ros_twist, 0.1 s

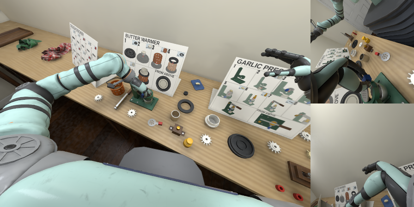R 410 -261 1270, 26 96 -10, 96 -25 11, 81, tips 13 -10 103, 18 89 104, 3 90 105. L 409 141 1030, 21 -4 -98, 25 97 2, 11, tips 14 -26 104, 18 -49 105, 4 -50 105. Base. Camera 85 13 1457, 55 11 -83, 19 -98 -1

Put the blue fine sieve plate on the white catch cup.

right_twist: {linear: {x: 0.000, y: 0.000, z: 0.000}, angular: {x: 0.00, y: 0.00, z: 0.00}}
right_gripper: {position: 0.081}
right_thumb: {thumb_x: 0.000, thumb_y: 0.000, thumb_z: 0.000}
right_index: {index_x: 0.000, index_y: 0.000, index_z: 0.000}
right_middle: {middle_x: 0.000, middle_y: 0.000, middle_z: 0.000}
left_twist: {linear: {x: 0.004, y: -0.005, z: -0.034}, angular: {x: 0.00, y: 0.00, z: 0.00}}
left_gripper: {position: 0.000}
left_thumb: {thumb_x: 0.000, thumb_y: 0.000, thumb_z: 0.000}
left_index: {index_x: 0.000, index_y: 0.000, index_z: 0.000}
left_middle: {middle_x: 0.000, middle_y: 0.000, middle_z: 0.000}
cmd_vel: {linear: {x: 0.000, y: 0.000}, angular: {z: 0.00}}
